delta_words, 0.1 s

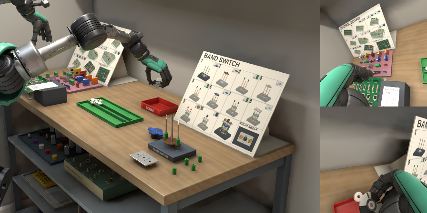R -3 562 1831, 2 97 25, 99 1 -13, 45, tips 16 15 124, 21 75 125, 4 75 125, -13 69 122, -28 71 109. L -479 397 1846, 0 100 0, -32 0 -95, 96, tips 15 12 123, 21 -106 124, 4 -106 125, -13 -107 122, -28 -104 102. Base. Camera 1525, 0 34 94, 100 -1 0

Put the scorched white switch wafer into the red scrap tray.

R down 4 close 15t500512498i500494499m501495499l500500500 L right 0 B500500500
